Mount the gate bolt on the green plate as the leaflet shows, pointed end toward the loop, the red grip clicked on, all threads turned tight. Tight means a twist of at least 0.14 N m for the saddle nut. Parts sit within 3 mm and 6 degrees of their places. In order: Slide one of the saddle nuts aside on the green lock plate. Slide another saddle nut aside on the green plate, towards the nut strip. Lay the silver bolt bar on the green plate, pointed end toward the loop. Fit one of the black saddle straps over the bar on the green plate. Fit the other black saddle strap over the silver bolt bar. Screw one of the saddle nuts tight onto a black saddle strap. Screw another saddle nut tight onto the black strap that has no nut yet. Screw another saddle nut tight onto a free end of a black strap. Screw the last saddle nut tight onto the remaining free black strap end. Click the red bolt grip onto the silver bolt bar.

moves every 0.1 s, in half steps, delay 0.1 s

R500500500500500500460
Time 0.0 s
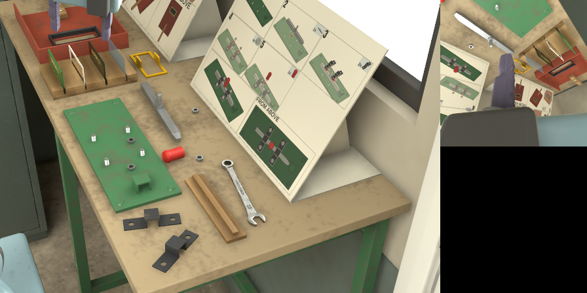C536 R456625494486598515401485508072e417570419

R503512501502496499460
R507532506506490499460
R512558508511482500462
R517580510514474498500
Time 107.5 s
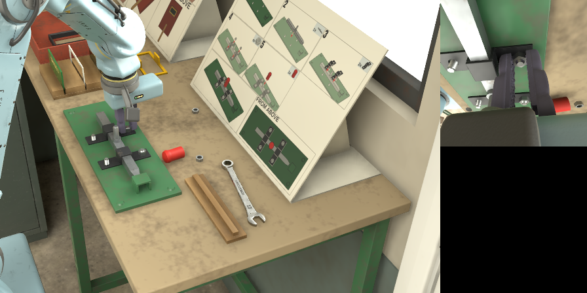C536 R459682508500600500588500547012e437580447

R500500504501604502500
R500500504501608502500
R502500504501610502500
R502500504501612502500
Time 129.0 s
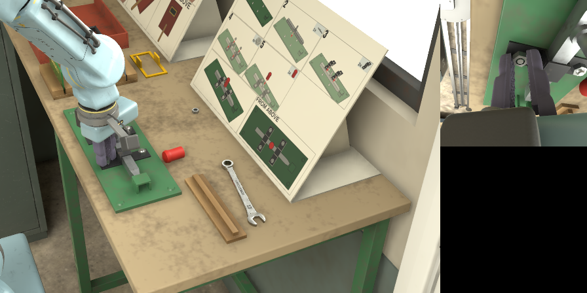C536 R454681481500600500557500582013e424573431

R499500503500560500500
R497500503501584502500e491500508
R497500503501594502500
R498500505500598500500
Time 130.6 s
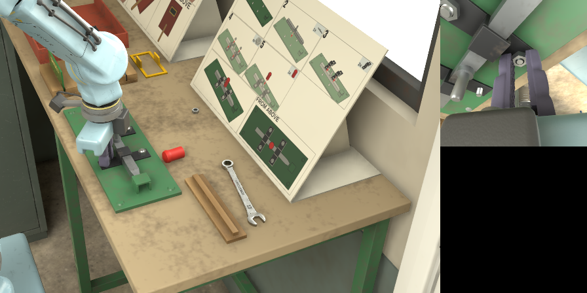C536 R455681484500600500472500404012e420573436

R503500497501608502500
R502500495501608502500
R502500495501606502500
R502500495501600502500
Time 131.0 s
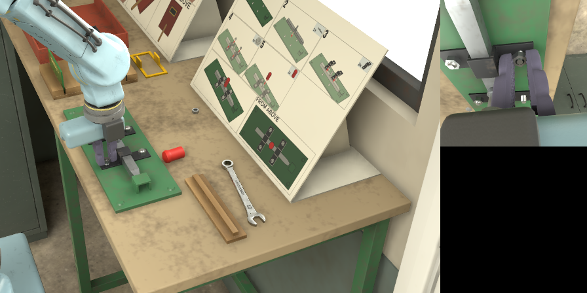C536 R456681483500600500411500454012e418574438

R500500496500590500500
R500500496500564500500
hold
R500500500500506500500
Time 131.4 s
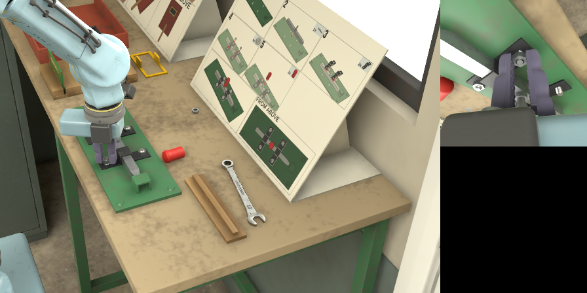C536 R456681483500600500400500509012e416574439

hold
R500500500500500500510
R502500499500500500505
R504500498
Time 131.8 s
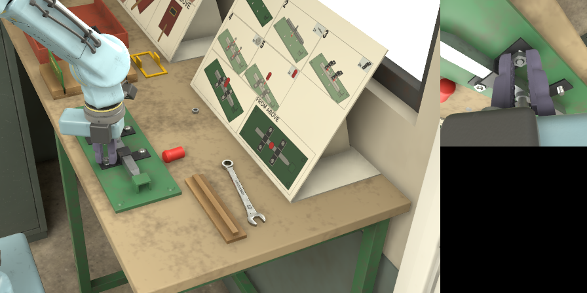C536 R456681483500600500400500510015e416574439

R503496501500476500500
R502490504500442500500
R501488506500416500500
R497492508500400500500
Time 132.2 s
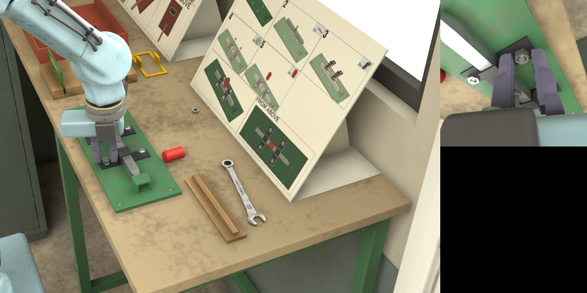C536 R457680483500600500402500481017e417573438

R494498507500396500500
R493500505499392498500
R493500505499390498500
R491500504500392500500
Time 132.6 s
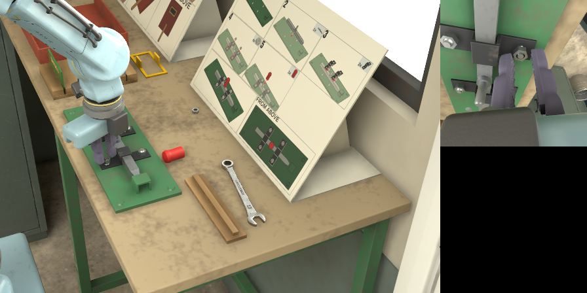C536 R455679484500600500445500417017e419573436

R492500501500394500500
R493500499500394500500
R493500499499396498500
R493500499499398498500
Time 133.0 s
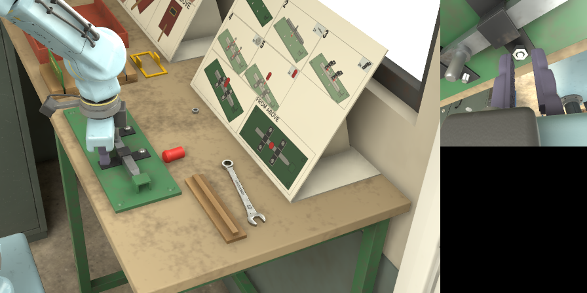C536 R454679484500600500522500402017e420573435

R492500497500398500500
R494500496500396500500
R495500493499396498500
R497500493499400498500
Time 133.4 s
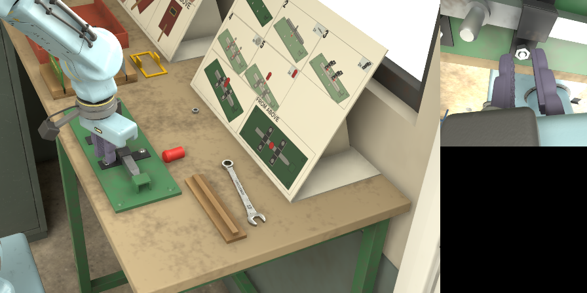C536 R452679484500600500584500446017e421572433

R499500494500400500500
R501500493500402500500
R501500493499402498500
R504500494499402498500
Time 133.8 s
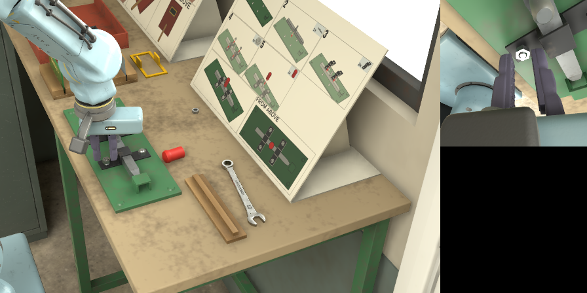C536 R452679482500600500598500518017e422572431

R505502496500404500500
R505510496500412500500
R503512497500432500500e501502508
R502508499500462500500
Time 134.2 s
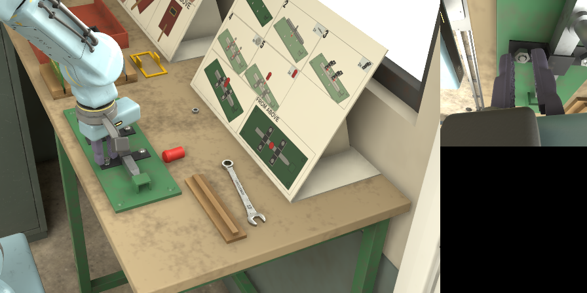C536 R453681481500600500566500575017e423572431

R500502500500490500483
R503500501
R502500504500514500500
R498500501500546500500
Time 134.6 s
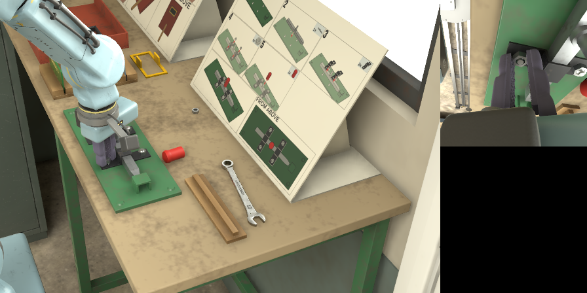C536 R454681482500600500559500581012e423573432

R499500503500574500500
R499500503500590500500
R499500503501596502500
R500500504501598502500
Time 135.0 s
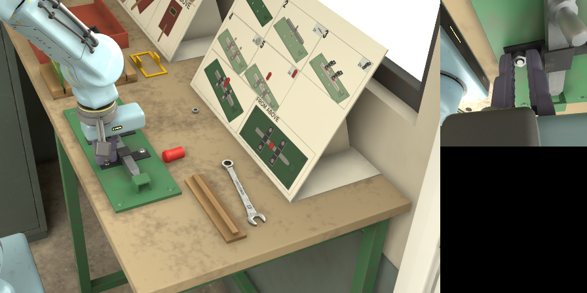C536 R453681482500600500593500536012e422573433

R500500504500600500500
R502500504500602500500
R502500504501604502500
R503500503501604502500
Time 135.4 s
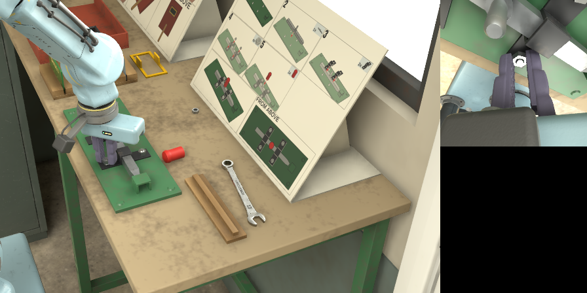C536 R453681483500600500593500462012e422573434

R503500503501604502500
R503500501501604502500
R504500500501604502500e490502511
R504500500501606502500
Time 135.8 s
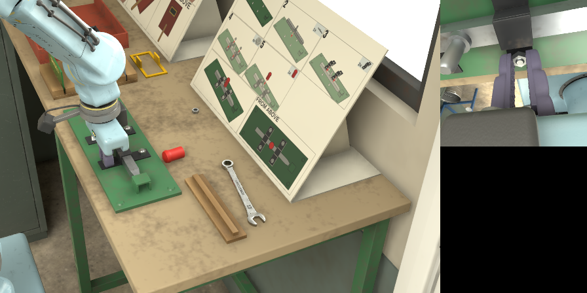C536 R454681484500600501540500408012e421573435

R504500498499608503500
R504500498501608502500
R503500497501608502500
R503500497501606502500
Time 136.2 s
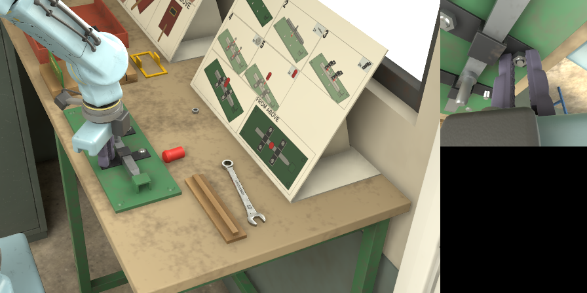C536 R455681484500600500461500408012e419573438

R502500495501608502500
R502500495501608502500
R500500496501604502500
R500500496501594502500
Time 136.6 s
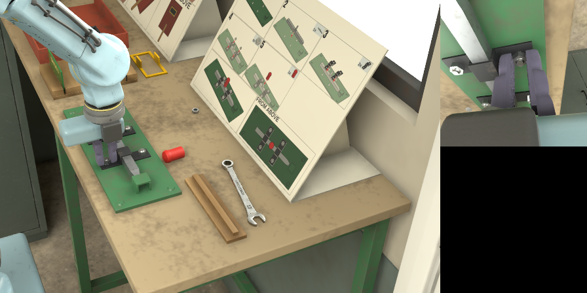C536 R456681483500600500406500465012e417574439

R498500496501576502500e486502508
R499500498501544502500
hold
hold
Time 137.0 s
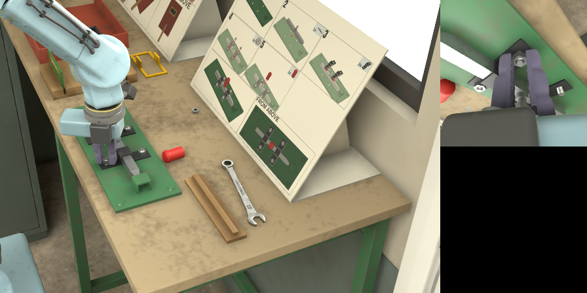C536 R456681483500600500401500510012e415574440

R503500501500498500510
R504498500500494500505
R503494503502464499500
R500490504502430499500
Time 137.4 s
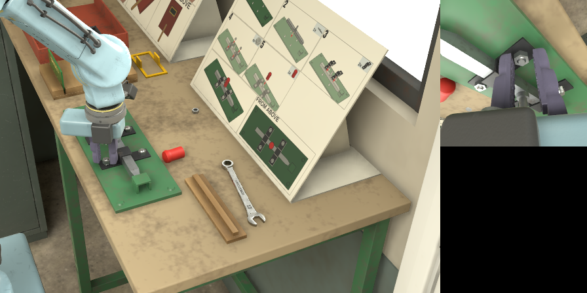C536 R457681483500600500400500505017e415574441

R498490505499408498500
R497494508499396498500
R496498506500394500500
R493500505500394500500
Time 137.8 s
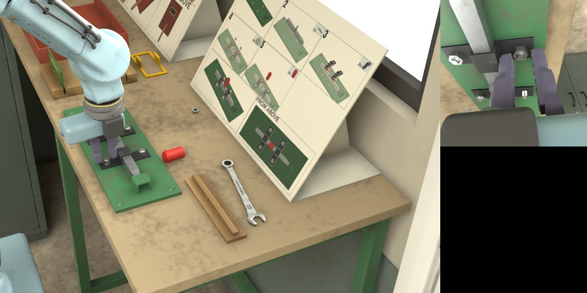C536 R456679484500600501421500439017e417573438

R493500505499392498500
R493500503499392498500
R492500501499392498500
R491500500499394498500
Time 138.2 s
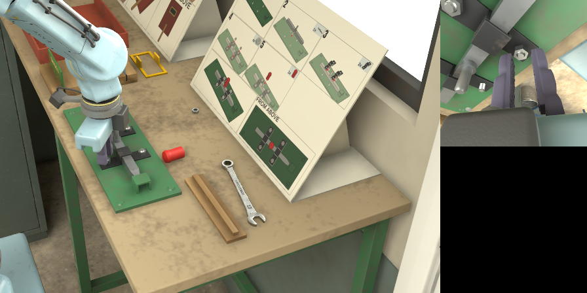C536 R455679485500600501490501400017e419573436

R492500497499394498500
R494500496498394501500
R494500496498396501500
R494500496499398498500
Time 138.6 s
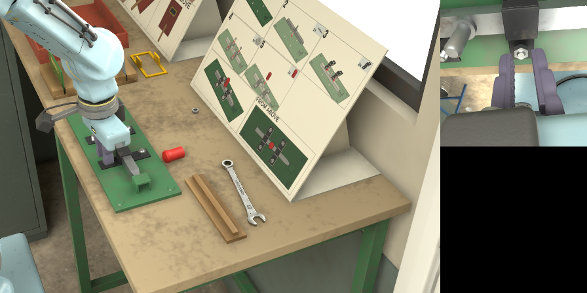C536 R453679484499600500565500424017e420573434

R495500493501398497500
R497502493500400500500
R499502494500400500500
R501500493499400498500
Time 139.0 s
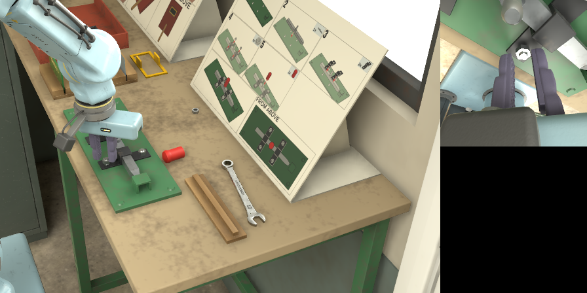C536 R452680483500600500600500490017e421572432

R503498492499402498500
R504500494500402500500
R505506496500410500500
R505512496500420500500
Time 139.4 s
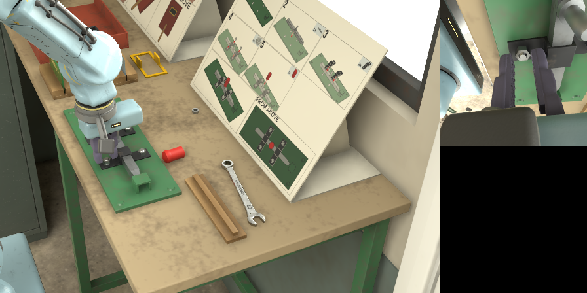C536 R453680481500600500580500560017e422572431

R504510498500448500500
R502504499500480500483
R501502502
R502502504500502500500
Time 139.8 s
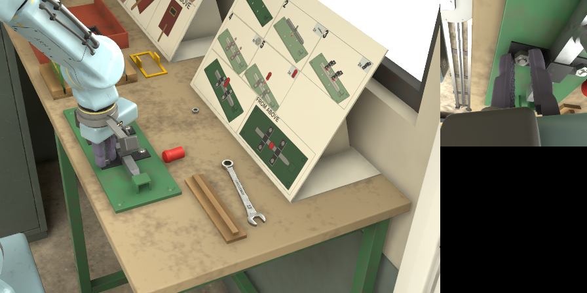C536 R454681481500600500558500582013e423573432

R498502501500530500500e492500508
R499502503500562500500
R497502503500584500500
R497502503501596502500
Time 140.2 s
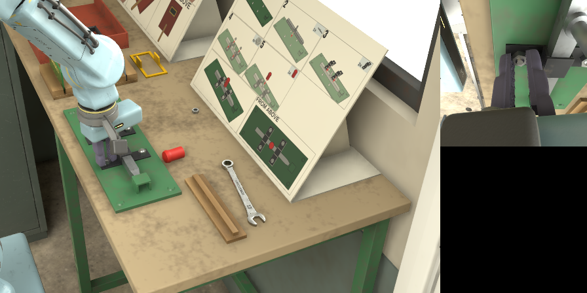C536 R453681482500600500579500561012e422573433

R498500505501600502500
R500500504501602502500
R500500504501602502500
R502500504501602502500
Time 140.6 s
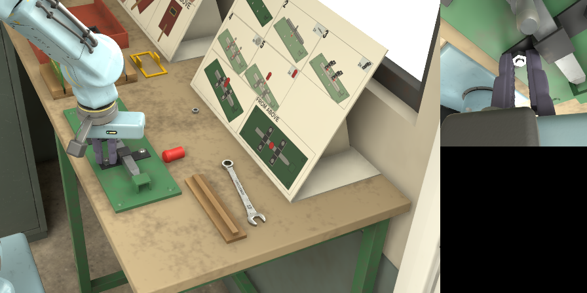C536 R453681483500600501599500490012e421573434

R502500504501602502500
R503500503499606503500
R503500503499608503500
R505500502501608502500
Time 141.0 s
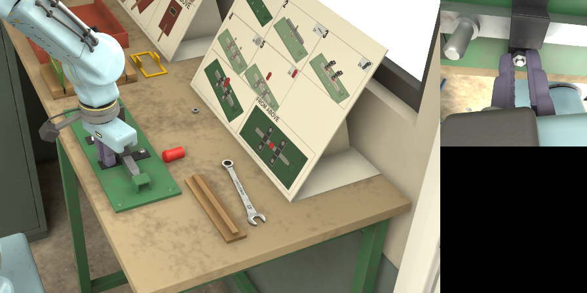C536 R454681484500600500563500423012e420573436

R504500500501606502500e488502512
R504500500501608502500
R505500498501608502500
R505500498501608502500
